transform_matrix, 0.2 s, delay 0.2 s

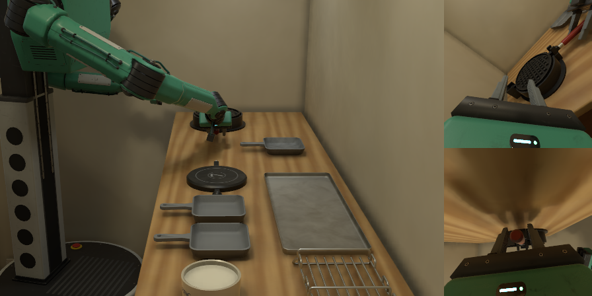R 527 194 26, -14 73 -67, -97 -23 -5, 42. L 339 372 125, 97 20 -13, 1 -55 -83, 44. Base. Camera 1019 -1766 617, -22 93 -31, 97 24 1
right matrix: 0.185 -0.973 -0.137 0.527 -0.648 -0.226 0.727 0.194 -0.739 -0.046 -0.672 0.026; gripper: 0.042
left matrix: 0.239 0.008 0.971 0.339 -0.808 -0.554 0.203 0.372 0.539 -0.833 -0.126 0.125; gripper: 0.044
base: 0.000 0.000 0.000

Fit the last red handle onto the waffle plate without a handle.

right matrix: 0.185 -0.973 -0.137 0.523 -0.648 -0.226 0.727 0.182 -0.738 -0.046 -0.673 0.076
left matrix: 0.239 0.008 0.971 0.339 -0.807 -0.554 0.203 0.372 0.539 -0.833 -0.126 0.125; gripper: 0.047
